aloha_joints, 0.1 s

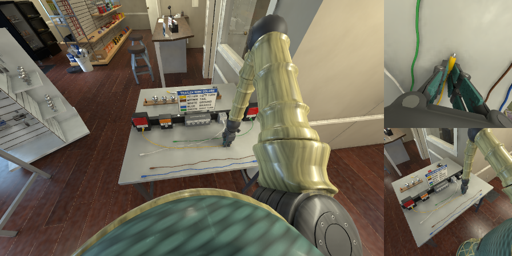R joints 118 29 -15 111 10 -4 67, 540 -525 18, 0 0 -100, -94 33 0, 11. Torso joints 845. Base. Camera 122 -35 842, 61 -29 -74, -43 -90 0
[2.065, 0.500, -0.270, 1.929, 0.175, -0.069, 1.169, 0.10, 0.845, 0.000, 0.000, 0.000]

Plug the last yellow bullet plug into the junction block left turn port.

[2.095, 0.492, -0.284, 1.947, 0.160, -0.078, 1.150, 0.00, 0.845, 0.000, 0.000, 0.000]
